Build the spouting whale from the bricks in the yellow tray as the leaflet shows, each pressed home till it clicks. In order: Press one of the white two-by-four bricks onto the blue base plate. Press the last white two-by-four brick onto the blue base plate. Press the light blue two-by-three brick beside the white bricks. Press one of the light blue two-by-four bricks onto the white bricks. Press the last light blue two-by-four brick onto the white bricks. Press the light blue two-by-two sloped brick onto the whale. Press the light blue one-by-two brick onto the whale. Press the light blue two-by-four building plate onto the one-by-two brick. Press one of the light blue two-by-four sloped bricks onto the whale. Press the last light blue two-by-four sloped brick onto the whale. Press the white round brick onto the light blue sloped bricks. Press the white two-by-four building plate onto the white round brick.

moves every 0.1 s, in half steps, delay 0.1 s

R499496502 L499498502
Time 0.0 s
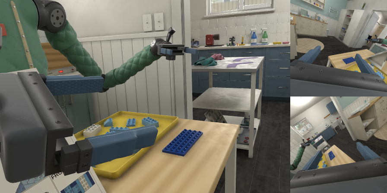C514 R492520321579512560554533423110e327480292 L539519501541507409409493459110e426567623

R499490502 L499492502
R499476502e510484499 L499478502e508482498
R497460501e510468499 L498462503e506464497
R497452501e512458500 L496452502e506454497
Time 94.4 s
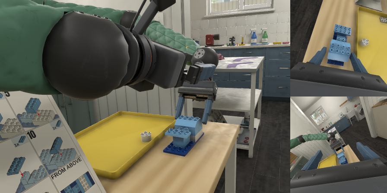C514 R515511359555512583576534444110e366470278 L530566425466576445415499552076e481483556

L494474503
L494464503501498498500
L481452501500490500500
L460446497500482500470
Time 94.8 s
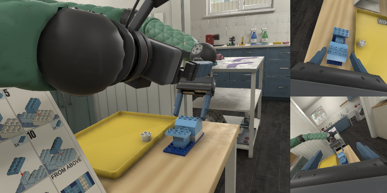C514 R514510359555512583576533444110e365470278 L528561425467577445414500552076e481480558

L436460495500466500500
L422478494498450499500
L422496494497446501500
Re518506506 L432504493497450501500e504420493
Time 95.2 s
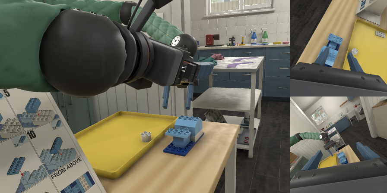C514 R514510359555512583576533445110e365470278 L517554424481577439405500530048e480469568

L447512495500460500500e510412464
L463510497500470500500
L475510499500478500500
L479508499500482500500e508458456
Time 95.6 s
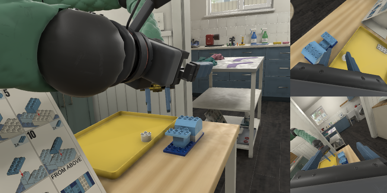C514 R514511359555512583576533445110e365471278 L506556422500576435400501501046e480449565

L474508501502482501500e506470462
L472510504501482503500e505496475
L474510501499482502500e505526496
L470520499498480499500e505584524
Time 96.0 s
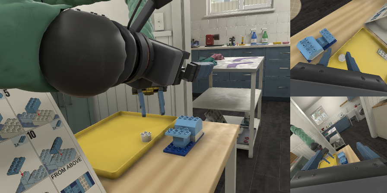C514 R514511359555512583576533445110e366470278 L502558422508576436401500488046e481440559

L469526498498476499500e500620535
Re516512505 L472530500498476499500e496618530
L479530499500478500500
L491520499498484499500
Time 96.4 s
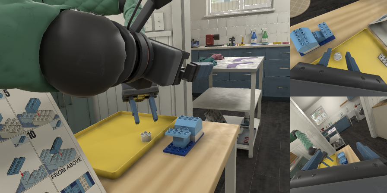C514 R514511359555512583576533444110e365471278 L496564422518576437404500472046e480462567

L493516500
hold
hold
L498498503
